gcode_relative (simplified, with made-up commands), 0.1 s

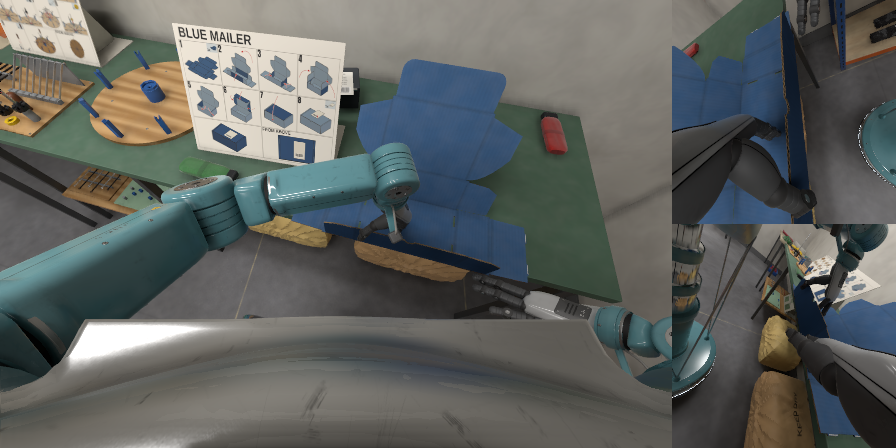R 181 -377 819, 0 0 -100, 67 74 0, 30, tips 56 104 74, 27 143 97, 4 154 102. L 366 -92 847, -8 44 -89, -34 83 44, 96, tips 22 -5 124, 22 -116 120, 2 -126 121. Base. Head 0 63. Camera 121 1 1367, 45 0 -89, 0 -100 0

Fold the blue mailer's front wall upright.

T1 G91 G1 X0.0 Y0.0 Z0.0 A0.0 B0.0 C0.0 S30.2
T2 G91 G1 X1.1 Y0.8 Z-0.1 A0.0 B0.2 C-1.0 S95.4
